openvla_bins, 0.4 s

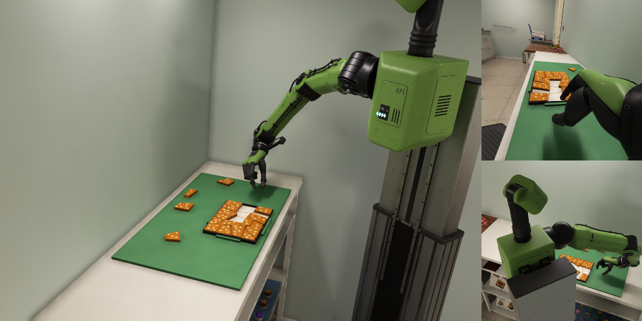R 65 90 1715, 13 98 -14, -65 -2 -76, 22, tips 15 21 125, 15 73 125, 7 43 74, -10 40 66. Base. Camera 1618, 7 -93 -36

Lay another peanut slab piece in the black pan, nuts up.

86 111 172 177 121 153 113 128 117 128 128 139 128 128 128 128 128 128 128 128 128 128
